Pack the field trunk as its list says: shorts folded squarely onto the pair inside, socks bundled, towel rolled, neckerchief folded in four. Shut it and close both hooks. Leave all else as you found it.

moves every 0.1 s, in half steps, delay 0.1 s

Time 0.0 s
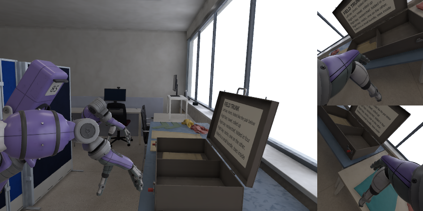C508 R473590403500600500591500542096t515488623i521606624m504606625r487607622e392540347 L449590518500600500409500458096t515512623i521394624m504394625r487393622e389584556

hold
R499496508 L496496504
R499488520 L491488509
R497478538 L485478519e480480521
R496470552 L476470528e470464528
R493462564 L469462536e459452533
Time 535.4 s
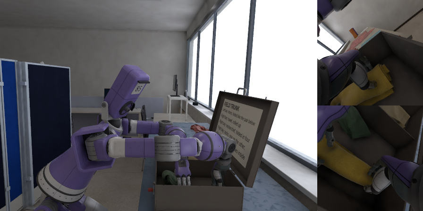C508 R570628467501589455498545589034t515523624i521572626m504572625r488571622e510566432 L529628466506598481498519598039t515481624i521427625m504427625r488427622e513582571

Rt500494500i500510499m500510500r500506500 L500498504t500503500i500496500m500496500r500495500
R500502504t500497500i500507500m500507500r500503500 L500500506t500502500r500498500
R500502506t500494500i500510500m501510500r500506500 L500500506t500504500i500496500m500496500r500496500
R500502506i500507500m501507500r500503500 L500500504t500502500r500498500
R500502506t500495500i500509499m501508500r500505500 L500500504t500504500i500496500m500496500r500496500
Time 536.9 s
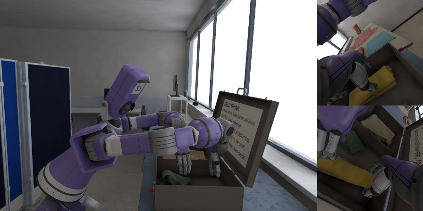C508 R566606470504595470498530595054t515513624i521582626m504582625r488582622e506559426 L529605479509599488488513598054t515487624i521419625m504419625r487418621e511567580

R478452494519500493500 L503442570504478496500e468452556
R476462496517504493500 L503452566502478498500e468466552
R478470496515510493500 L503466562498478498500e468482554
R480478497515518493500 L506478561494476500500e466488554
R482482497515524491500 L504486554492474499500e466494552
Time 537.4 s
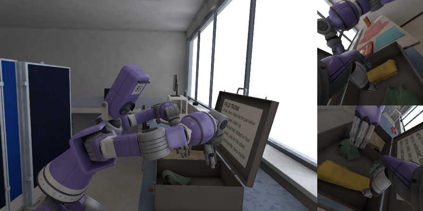C508 R560596470510598484504515599054t515513624i521582626m504582625r488582622e498557415 L530593496514599490469514594054t515488624i521419625m504419625r487418621e503558595

R482484497513528491500 L506492555492474499500
R482484497513528491500e461496463 L506494559492476499500
R480488499513528493500 L506494561492476499500
R480490499513528493500 L506494559492476499500
R480490497513526491500e466518467 L506494557492476499500
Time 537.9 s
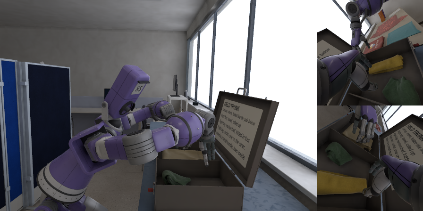C508 R556592469515599493530502595054t515513624i521582626m504582625r488582622e488557405 L532591512517597486448521583054t515488624i521419625m504419625r487418621e493558609

R480488497513526491500e466518469 L508494559490476499500
R480490497513526491500e464514471 L506492559490474499500
R480490499513526491500e468514476 L506492559492474499500
R482490499511524493500e475518480 L506494553494478498500
R486492497508520495500 L505496542494482498500
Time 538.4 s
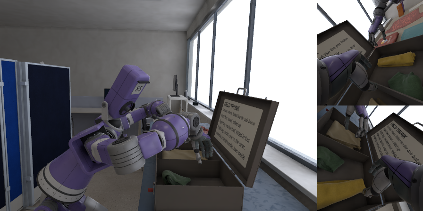C508 R551589469523597499552489585054t515513624i521582626m504582625r488582622e479561397 L534588527522596482431528567054t515488624i521419625m504419625r487418621e482561621

R490496497506516494500 L504498532494486500500
R494496500504510496500 L502498522496492500500
L501498510500496500500
R500500500
R500500500500500500500
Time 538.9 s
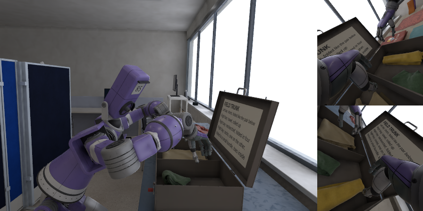C508 R549588469526597501560483578054t515513624i521582626m504582625r488582622e475563395 L535588533524595481425531559054t515488624i521419625m504419625r487418621e476564625

hold
R500500500
Rt500497500i500503500m500503500r500503500
R502504502498496502500t500492500i500508500m500507500r500508500
R506510506494492506500i500507500
R509516511487488509500
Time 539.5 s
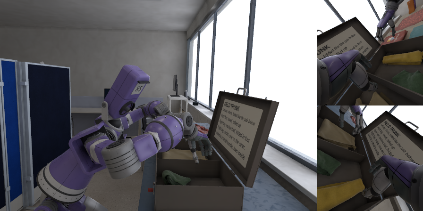C508 R549588469525597500558485580064t515508625i521587626m504586625r488587622e476563395 L535588533524595481425531559054t515488624i521419625m504419625r487418621e476563625

R511520515483486511500
R513522517481482513500
R515524519479480513500
R515526521479478515500
R515526521479478515500
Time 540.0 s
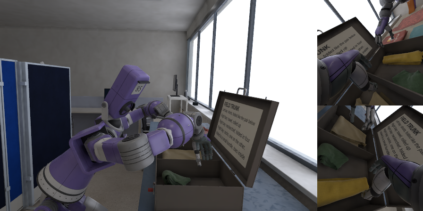C508 R552594473515598487546504589069t515505624i521589626m504589625r488590622e485560402 L535588533524595481425531559054t515488624i521419625m504419625r487418621e476563625

R517526519477478514500
R515526519477480514500
R515528521479480515500
R515528521479478515500
R515526519479478513500e538488557
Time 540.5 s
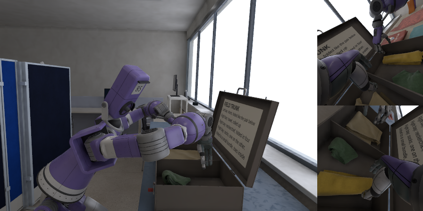C508 R556601477506595470526527593069t515505624i521589626m504589625r488590622e498558415 L535588533524595481425531559054t515488624i521419625m504419625r487418621e476563625

R515526519477478512500e536492559
R513526519479480513500e534498559
R513528519479480513500
R511532515481484511500
R507536513487488509500
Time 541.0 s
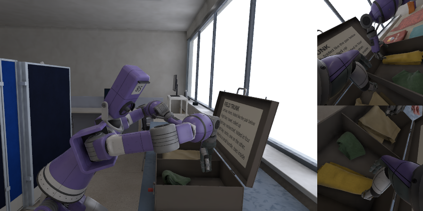C508 R559608482502588453503547588069t515505624i521589626m504589625r488590622e508557430 L535588533524595481425531559054t515488624i521419625m504419625r487418621e476563625

R504544506494492506500
R502552500
R502554498
R500554498
R500552498e502516496
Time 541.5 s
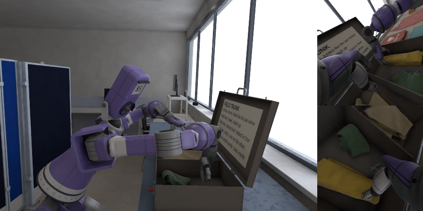C508 R560621482501586449497551586069t515505624i521589626m504589625r488590622e511563435 L535588533524595481425531559054t515488624i521419625m504419625r487418621e476563625

R500550494
R502534478
R503518460
R504506448
R502502446
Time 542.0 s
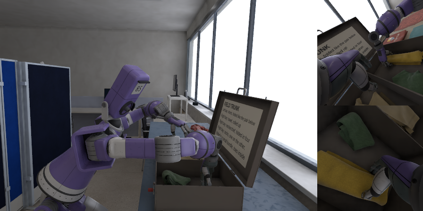C508 R560630476501586449498551586069t515505624i521589626m504589625r488590622e511567432 L535588533524595481425531559054t515488624i521419625m504419625r487418621e476563625

R503500452
R503500460
R502500472
R501500482
R501500490
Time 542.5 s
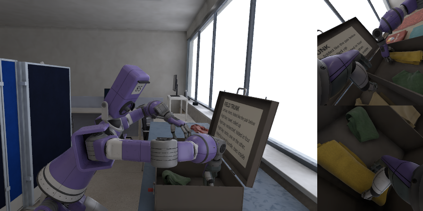C508 R561630466501586450497550586069t515505624i521589626m504589625r488590622e507568425 L535588533524595481425531559054t515488624i521419625m504419625r487418621e476563625

hold
hold
hold
R499492512 L501500510498496500500i500499500r500499500
R498482522e507486515 L503500520498490498500
R498464532498500498500e507476519 L504500528498484498500
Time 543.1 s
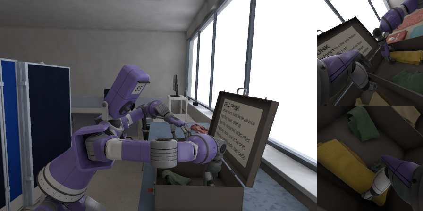C508 R561630466501586450498550586069t515505624i521589626m504589625r488590622e507568425 L535588534524595481425531558054t515488624i521419625m504419625r487418621e475564626

R498450534e507474521 L508500533498480498500
R498432526e503468518 L510500533498480498500
R501420518e499464516 L510500529498482498500
R499414516e499462518 L514500531500484498500
R497420514502502500500t500503500i500498500m500497500r500497500e497462516 L516500533500484498500t500503500i500498500m500497500r500498500
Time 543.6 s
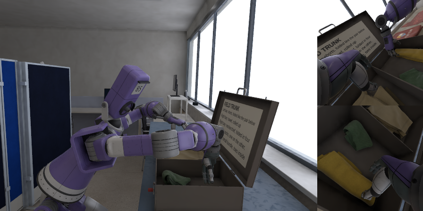C508 R561615473502586449498551586069t515505624i521589626m504589625r488590622e508561429 L537588542529594483417534544054t515488624i521418625m504419625r487418621e471565628

R497440512506510496500t500505500i500496500m500495500r500495500 L514500527500486498500
R497466508511518493500i500496500 L509502515500490500500i500498500r500498500
R498480504515524489500t500504500i500498500m500499500 L508500507500494500500
R498484502517524487500t500501500i500499500m499500500 L506500506500494500500
R498488502517526487500i500499500 L506500506500494498500
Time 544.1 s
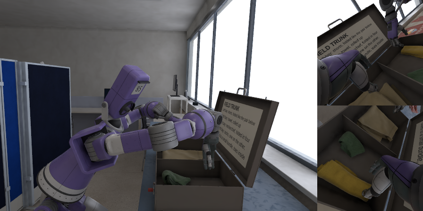C508 R560601476501589455510545589060t515509624i521585626m504584625r488585622e506555428 L540588548532594486413534535059t515490624i521416625m504416625r487415621e469566629

R496488504517526489500 L506500506500494498500
R496488506517524489500 L507500509500494500500
R496486506517524487500 L507500509500494500500
R496488506519526487500m501500500 L507500509
R496490504519524489500e476498470 L507500509500496500500
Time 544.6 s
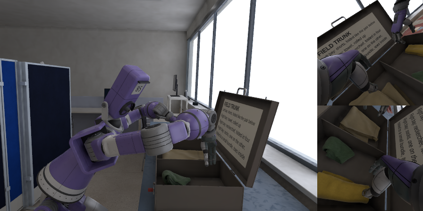C508 R559598478503595469536528589060t515510624i521584626m503585625r488585622e500555419 L542588550533594488411535530059t515490624i521416625m504416625r487415621e470566629

R496490504517524489500 L509500511500494500500
R496490504517526489500 L509500509500494498500
R496490506517526487500 L507500509500494498500
R496490504517524487500 L507502509500494500500
R494488504517524489500 L507500511500494500500e498494500
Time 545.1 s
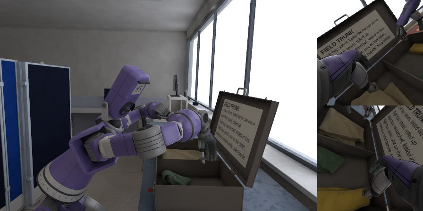C508 R558595480508598483558510581060t515510624i521584626m504585625r488585622e494555412 L544588552534593489410536526059t515490624i521416625m504416625r487415621e470566629

R494490504517526489500 L509500511500494500500
R496490506517526487500 L509498511500494498500
R496492506517524487500 L507502509500494498500
R494490506517524489500e487514483 L507500509
R494490506517526489500e491518485 L509500509500496500500
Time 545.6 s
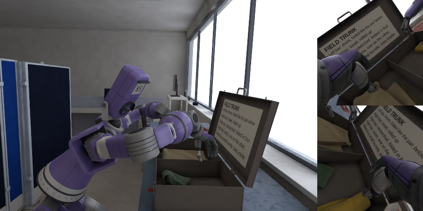C508 R557592481517599495575490565060t515510624i521584626m504585625r488585622e489556406 L547588555536593491409537521059t515490624i521416625m504416625r487415621e470566629

R496490506517526487500e491514487 L509500511500494500500
R496490506517524487500e489504489 L507500509500494500500
R494490506517524489500 L507500511500494498500
R494492506517526489500 L507500509500494498500
R496494506515524489500 L507500509500494500500
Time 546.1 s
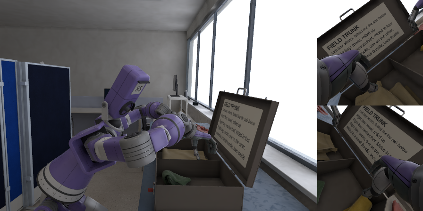C508 R556589483527596505586473544060t515510624i521584626m504585625r488585622e486558403 L549588557536593493409537517059t515490624i521416625m504416625r487415621e470566629

R496494504513518491500 L508500507500496500500
R498494502508514495500 L506500506
R498496502506510496500 L502500504500498500500
hold
hold
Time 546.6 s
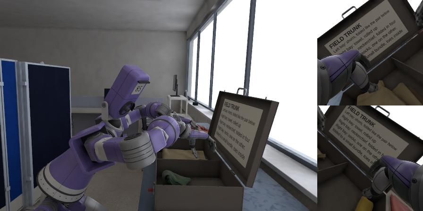C508 R555588484535593510589463526060t515510624i521584626m504585625r488585622e487559403 L550588559537593494408537514059t515490624i521416625m504416625r487415621e470566629

hold
hold
B500501500
B500502500
B500504500
B500506500
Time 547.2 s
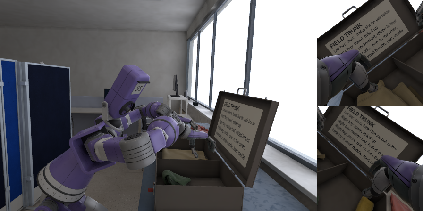C508 R555588485536593510589463526060t515510624i521584626m504585625r488585622e487560403 L550588560537593494408537514059t515490624i521416625m504416625r487415621e470566629

B500507500
B501508500
B501509500
B501511500
B500512500
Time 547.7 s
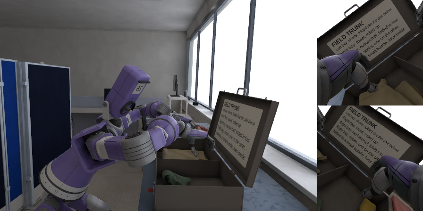C508 R556588489535593510589463526060t515510624i521584626m504585625r488585622e487560407 L550588564537593494408537514059t515490624i521416625m504416625r487415621e470566633

B500513499
L500500500 B500515499
B501516500
B501517500
B501518500
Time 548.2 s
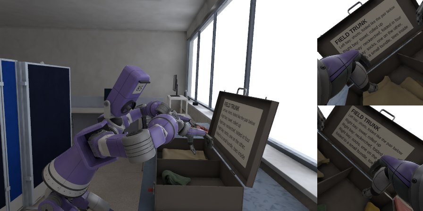C508 R555588497536593510589463526060t515510624i521584626m504585625r488585622e486560415 L550588572537593494408537514059t515490624i521416625m504416625r487415621e470566640

B501520500
B501521500
B501522499
B501524499
B501525500
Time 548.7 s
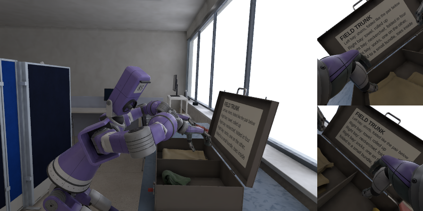C508 R555588507536593510589463526060t515510624i521584626m504585625r488585622e486560425 L551588582537593494408537514059t515490624i521416625m504416625r487415621e470566651

B501525500
B501526500
B501528499
B501529499
B501529500
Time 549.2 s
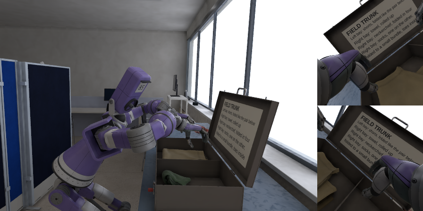C508 R555588521536593510589463526060t515510624i521584626m504585625r488585622e486560439 L551588596537593494408537514059t515490624i521416625m504416625r487415621e471566665

B502531500
B502533500
B501533499
B501533499
B501535499
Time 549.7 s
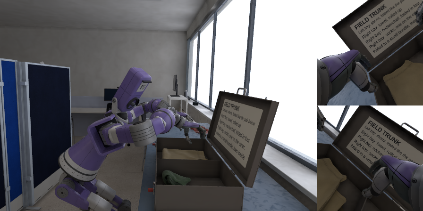C508 R556588538536593510589463526060t515510624i521584626m504585625r488585622e486560455 L551588613537593494408537514059t515490624i521416625m504416625r487415621e471566681

B502535500
B502536500
B502536500
L500500498 B501538499
B501539499
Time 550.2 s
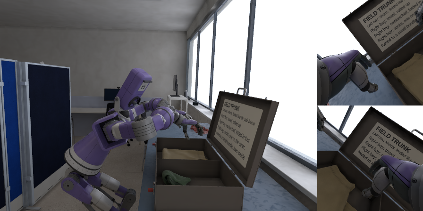C508 R556588556536593510589463526060t515510624i521584626m504585625r488585622e486560474 L551588631537593494408537514059t515490624i521416625m504416625r487415621e471566700

B502539499
B502539500
B502539500
B502540499
B502541499
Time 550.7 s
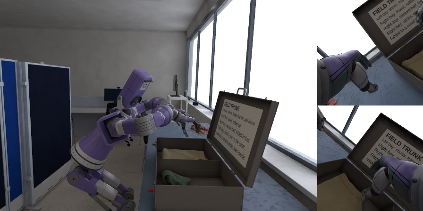C508 R556588577536593510589463525060t515510624i521584626m504585625r488585622e486560494 L552588652537593494408537515059t515490624i521416625m504416625r487415621e472566720

B502542499
B502542500
B501541500
B501541499
B502543499
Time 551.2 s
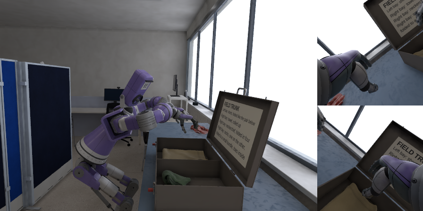C508 R556588598536593510589463525060t515510624i521584626m504585625r488585622e487560516 L552588673537593494408537515059t515490624i521416625m504416625r487415621e472566742

B502543499
B502542500
B502543500
B502543499
B502542499
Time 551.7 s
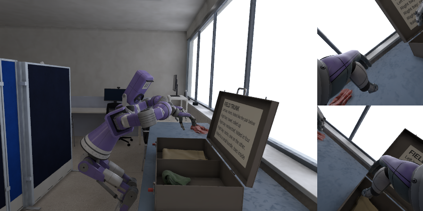C508 R556588621536593510590463525060t515510624i521584626m504585625r488585622e487560539 L552588696537593494408537515059t515490624i521416625m504416625r487415621e473566765

B502543499
B502542500
B502543499
B502542499
B501542499
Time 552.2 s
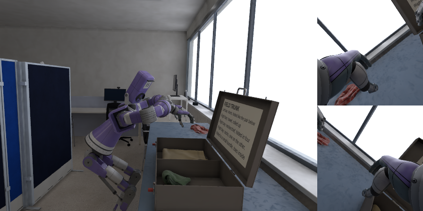C508 R557588643536593510590463525060t515510624i521584626m504585625r488585622e487560561 L553588718537593494408537515059t515490624i521416625m504416625r487415621e474566787

B501541500
B502541500
B502541499
B502541499
B502540499
